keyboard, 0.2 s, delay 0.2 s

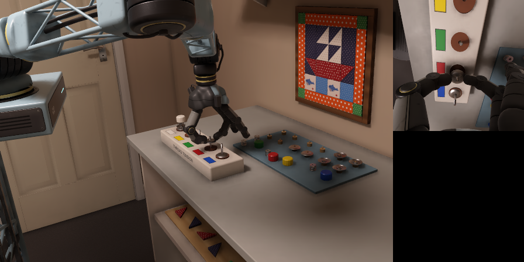R 5 467 1176, 0 100 0, 88 0 48, 23, tips 0 -26 158, 30 108 170, 0 20 160, -30 108 170. Base. Camera 541, -3 35 94, 100 8 0

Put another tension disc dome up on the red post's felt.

> f5 x15
